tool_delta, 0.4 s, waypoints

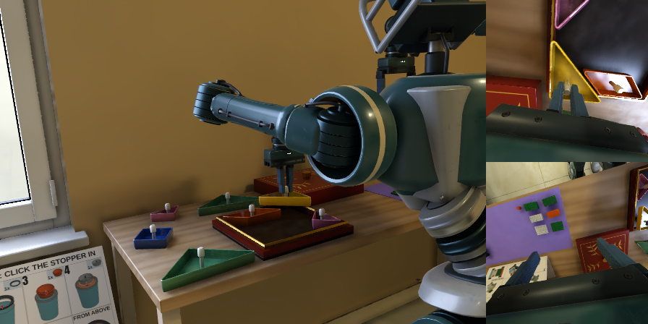R 463 84 1277, 0 100 0, -88 0 -48, 110. L 106 320 1172, 1 100 0, -92 1 -39, 14. Base. Camera 404, -1 20 98, 100 6 0

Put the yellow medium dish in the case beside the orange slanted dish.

R500500500 L502500509499499501487 B500500500
